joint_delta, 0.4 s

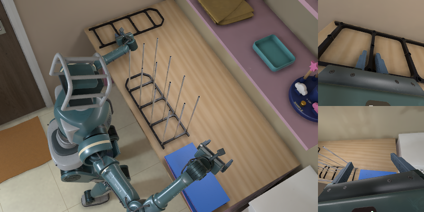R joints 111 75 -69 87 -76 77 -9, 513 -413 446, 74 36 -57, 44 -90 0, 110. L joints 13 34 10 80 -33 -91 -100, 378 669 17, -17 87 -46, 98 19 -1, 26. Torso joints 309. Base. Camera 8 -785 1728, 23 44 -87, 94 -32 8

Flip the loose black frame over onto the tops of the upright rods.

L500500500500500500500474
